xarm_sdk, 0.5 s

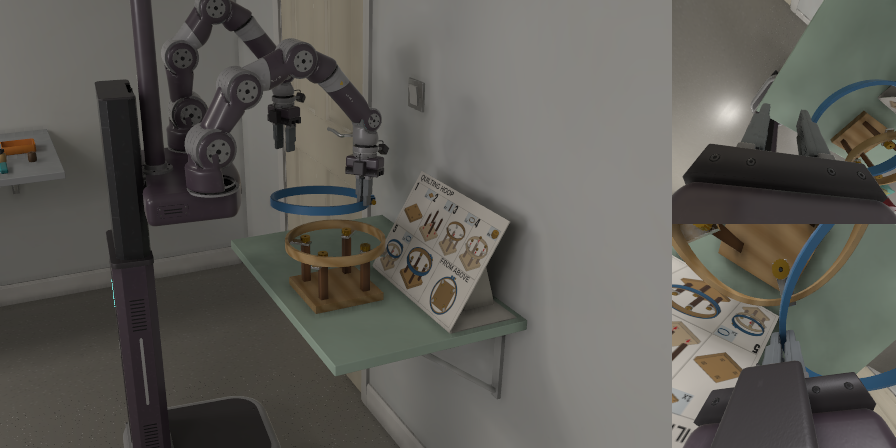R 479 -129 201, -7 -10 -99, -73 69 -2, 8. L 341 191 281, -1 -1 -100, 48 -87 0, 39. Base. Camera -228 -2114 972, 28 89 -37, 95 -30 -1
right.set_servo_cartesian([479.3, -129.3, 201.2, -178.9, -6.8, -133.5])
right.set_gripper_position(76)
left.set_servo_cartesian([341.1, 190.5, 281.3, 179.7, 0.8, 29.0])
left.set_gripper_position(353)
base.move(0.0, 0.0, 0.0)

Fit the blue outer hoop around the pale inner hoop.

right.set_servo_cartesian([482.6, -247.3, 203.7, -181.1, -3.2, -123.2])
right.set_gripper_position(0)
left.set_servo_cartesian([341.1, 190.1, 281.4, 179.8, 0.8, 29.0])
base.move(0.1, -0.1, 0.0)
